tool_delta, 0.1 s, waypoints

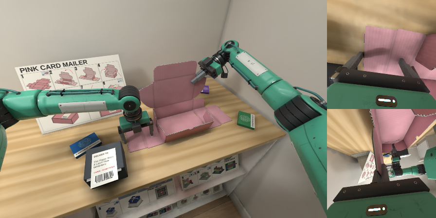R 141 305 573, -78 55 -30, 35 -1 -93, 3. L -112 475 377, 2 100 1, 94 -2 35, 110. Base. Camera 489, 0 64 77, 100 0 0

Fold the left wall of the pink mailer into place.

R504499503499500500497 L500499506500500501477 B500500500
